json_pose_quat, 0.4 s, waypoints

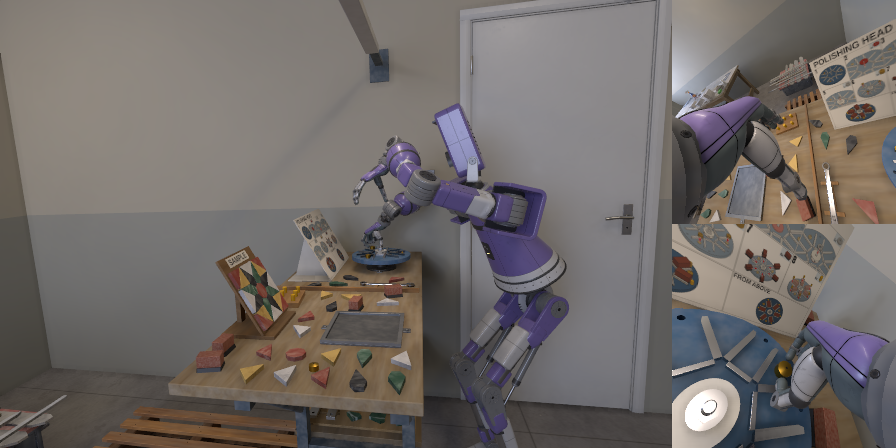R 393 -445 72, 0 0 -100, 73 -68 0, 20, tips 17 22 107, 17 71 108, 7 43 70, -10 41 62. L 478 -79 343, 0 0 -100, -100 0 0, 96, tips 15 12 123, 21 -106 124, 4 -106 125, -13 -107 122. Base. Camera 821 1398 480, -13 -98 -15, -99 14 -5
{"right": {"position": [0.393, -0.445, 0.072], "rotation": [0.001, -0.918, -0.397, 0.002], "gripper": 0.020, "thumb": [0.017, 0.022, 0.107], "index": [0.017, 0.071, 0.108], "middle": [0.007, 0.043, 0.070], "ring": [-0.010, 0.041, 0.062]}, "left": {"position": [0.478, -0.079, 0.343], "rotation": [0.000, 0.707, -0.707, 0.001], "gripper": 0.096, "thumb": [0.015, 0.012, 0.123], "index": [0.021, -0.106, 0.124], "middle": [0.004, -0.106, 0.125], "ring": [-0.013, -0.107, 0.122]}, "base": [0.000, 0.000, 0.000]}

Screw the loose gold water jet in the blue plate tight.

{"right": {"position": [0.395, -0.445, 0.071], "rotation": [0.004, -0.720, -0.694, 0.002], "gripper": 0.018, "thumb": [0.017, 0.023, 0.107], "index": [0.017, 0.070, 0.108], "middle": [0.007, 0.043, 0.073], "ring": [-0.010, 0.040, 0.065]}, "left": {"position": [0.479, -0.079, 0.343]}}
